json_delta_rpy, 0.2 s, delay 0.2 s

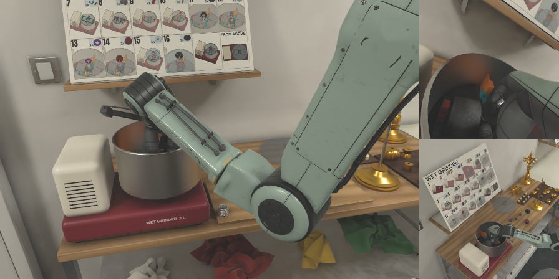R 602 -187 159, 11 0 -99, 28 -96 3, 31, tips 22 22 129, 22 90 131, 8 54 76, -13 51 67. Base. Camera 115 381 562, 45 -78 -43, -87 -49 -3

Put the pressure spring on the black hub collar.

{"arm": {"position": {"x": -0.6, "y": -0.9, "z": 11.9}, "thumb": {"thumb_x": 0.1, "thumb_y": 1.1, "thumb_z": -0.1}, "middle": {"middle_x": 0.0, "middle_y": -1.1, "middle_z": 4.3}, "ring": {"ring_x": 0.1, "ring_y": -2.0, "ring_z": 4.5}}}
